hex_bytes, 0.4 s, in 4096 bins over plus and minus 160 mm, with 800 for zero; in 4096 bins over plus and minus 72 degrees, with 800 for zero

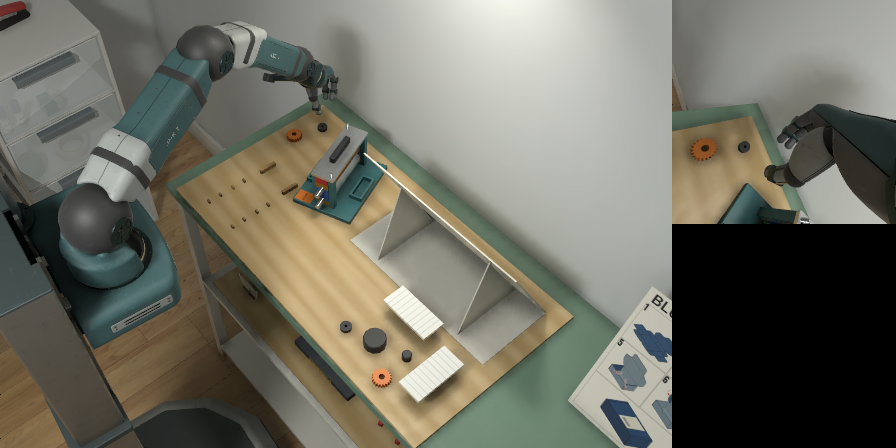R -62 1326 1425, 9 100 -4, 39 0 92, 39, tips 15 20 124, 21 74 125, 4 74 125. Base. Camera 1467, -2 78 62, 100 2 0

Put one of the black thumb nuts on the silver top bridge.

95E95FAE88048037DD9FE8057FD8057FC813805800803802800800800
